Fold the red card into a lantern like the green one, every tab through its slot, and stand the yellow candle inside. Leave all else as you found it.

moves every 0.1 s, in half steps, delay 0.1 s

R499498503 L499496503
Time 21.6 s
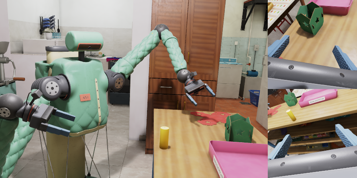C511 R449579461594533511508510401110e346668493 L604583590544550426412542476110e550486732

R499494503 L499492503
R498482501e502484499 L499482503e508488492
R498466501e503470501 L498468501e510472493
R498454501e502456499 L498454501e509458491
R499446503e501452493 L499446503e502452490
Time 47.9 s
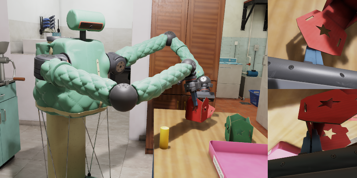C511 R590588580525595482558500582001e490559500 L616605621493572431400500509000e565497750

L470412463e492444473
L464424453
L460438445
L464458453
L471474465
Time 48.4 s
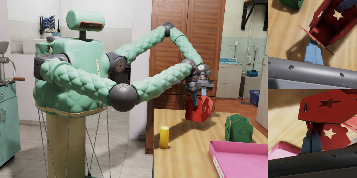C511 R590588580525595482558500582001e490559500 L608586609493572431400500510000e561480744

L477484473
L480488478
L483490481
L486492484
L488494488
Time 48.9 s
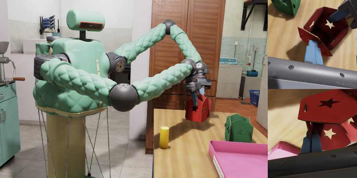C511 R590588580525595482558500582001e490559501 L603584603493572431400500510000e562475739

L492496492
hold
L496496500
L496496500
hold
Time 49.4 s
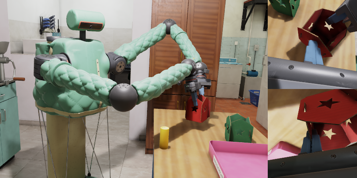C511 R590588580525595482558500582001e490559501 L602583602493572431400500510000e562475737

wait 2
R495502502 L507496516
R491510504 L521496537
R484522509 L527496556e492530536
R480534513 L526496567500500500540
R475542513 L521496572500500500540
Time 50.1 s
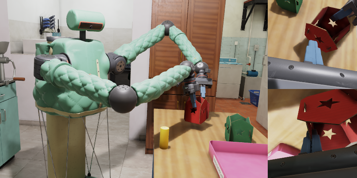C511 R588592582525595482558500582001e489561500 L607583610493572431400500510000e560477743

R475540513 L518496571502500499540
R480532509 L516496571502500499540
R485524506502500499539 L516498570500500500540
R491512504 L512498552500500500526
R496502502500500500500 L507498530
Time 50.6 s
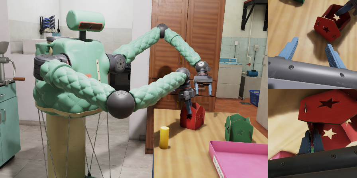C511 R583601584525595483558500582018e488567499 L612583629493572430400500510074e551483757

hold
L496496502
hold
hold
R495492502 L498496501
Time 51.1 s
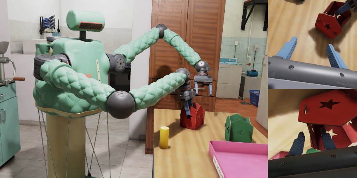C511 R583601584525595482558500582040e487567499 L613583631493572431400500510074e549483759

R493484503 L498496501
R490464507e509494509
R485444506500502500500e511462504
R483430497506508504500e505436491
R483426481514516507533e496432482
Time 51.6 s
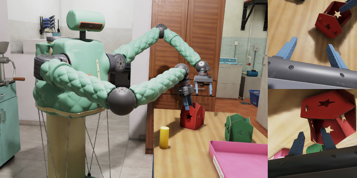C511 R581593585525595482559500581040e488563499 L613583631493572431400500510074e549483759

R482448453519522509500e481470471
R477472429521524513500e462482453
R467490416522524514500e452486445
R463494420521524513500e448502447
R454498422523526512500e444524448
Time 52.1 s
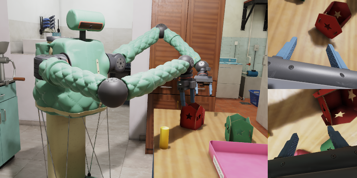C511 R575584570512599496574494567073e480552488 L613583631493572431400500510074e549483759

R451500428520524511500e444532453
R449502429521524513500e444536457
R449502429521524513500e440538459
R446506428521526513500
R444504433521526513500
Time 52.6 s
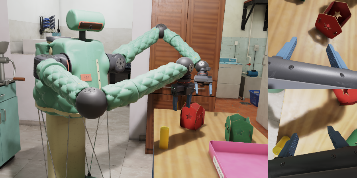C511 R563585550503599514588491546073e462559473 L613583631493572431400500510074e549483759

R441506432521526513500
R441508432521524513500
R444510433521524513500
R446512437521524513500
R449516439520522511500
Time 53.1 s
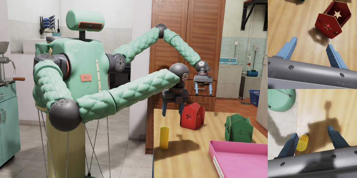C511 R548588532497594533597495523073e441568462 L613583631493572431400500510074e549483759

R454518446517520510500
R467516460512516508500
R481510478509510505500
R491504491
hold
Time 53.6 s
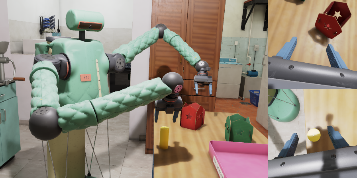C511 R540592522497589545600500508073e426574458 L613583631493572431400500510074e549483759

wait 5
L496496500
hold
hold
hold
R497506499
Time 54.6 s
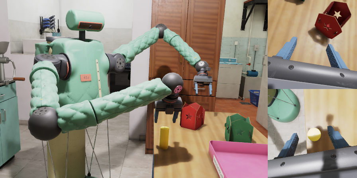C511 R539592521496589545600500509073e425575457 L613583631493572431400500510074e549483759

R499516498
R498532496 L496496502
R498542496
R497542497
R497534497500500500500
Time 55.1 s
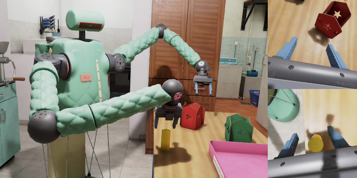C511 R540600521496589545600500509073e424578458 L613583631493572431400500510074e549483759

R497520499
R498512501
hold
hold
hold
